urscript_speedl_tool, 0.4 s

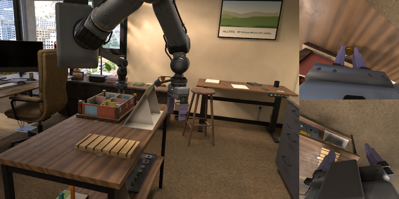R 127 300 934, 0 100 0, 36 0 -93, 94. L -215 487 1923, 0 100 0, 100 0 7, 26. Base. Camera 544, 1 25 97, 100 -5 0

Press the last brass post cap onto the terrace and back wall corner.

speedl(in_tool([0.000, 0.000, 0.000, 0.00, 0.00, 0.00]), a=5) # right
rq_move(0) # right
speedl(in_tool([-0.091, -0.001, -0.146, 0.00, 0.00, 0.00]), a=5) # left
rq_move(254) # left
set_base([0.000, 0.000, 0.000])
